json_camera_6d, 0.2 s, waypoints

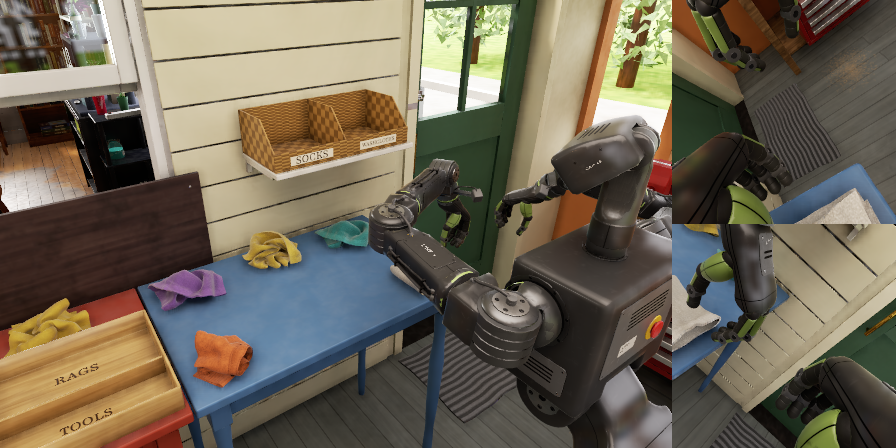R 487 8 1282, -4 87 50, -69 -39 61, 40, tips 15 19 124, 21 74 125, 4 74 125, -12 75 121, -28 76 109. L 319 53 1279, -22 93 30, -76 3 -65, 40, tips 15 -20 124, 21 -74 125, 4 -74 125, -12 -75 122, -28 -77 109. Base. Camera 1536, -2 -89 -46
{"right": {"position": [0.487, 0.008, 1.282], "rotation": [-0.725, 0.317, -0.611, -0.687, -0.387, 0.615], "gripper": 0.040, "thumb": [0.015, 0.019, 0.124], "index": [0.021, 0.074, 0.125], "middle": [0.004, 0.074, 0.125], "ring": [-0.012, 0.075, 0.121], "little": [-0.028, 0.076, 0.109]}, "left": {"position": [0.319, 0.053, 1.279], "rotation": [0.612, 0.368, -0.700, -0.761, 0.033, -0.648], "gripper": 0.040, "thumb": [0.015, -0.020, 0.124], "index": [0.021, -0.074, 0.125], "middle": [0.004, -0.074, 0.125], "ring": [-0.012, -0.075, 0.122], "little": [-0.028, -0.077, 0.109]}, "base": [0.000, 0.000, 0.000]}

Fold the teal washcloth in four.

{"right": {"position": [0.487, 0.008, 1.282], "rotation": [-0.726, 0.318, -0.610, -0.687, -0.387, 0.615], "gripper": 0.040, "thumb": [0.015, 0.019, 0.124], "index": [0.021, 0.073, 0.125], "middle": [0.004, 0.074, 0.125], "ring": [-0.012, 0.075, 0.121], "little": [-0.028, 0.076, 0.109]}, "left": {"position": [0.321, 0.048, 1.276], "rotation": [0.618, 0.362, -0.698, -0.762, 0.057, -0.645], "gripper": 0.040, "thumb": [0.015, -0.020, 0.124], "index": [0.021, -0.074, 0.125], "middle": [0.004, -0.074, 0.125], "ring": [-0.012, -0.075, 0.122], "little": [-0.028, -0.077, 0.109]}, "base": [0.000, 0.000, 0.000]}
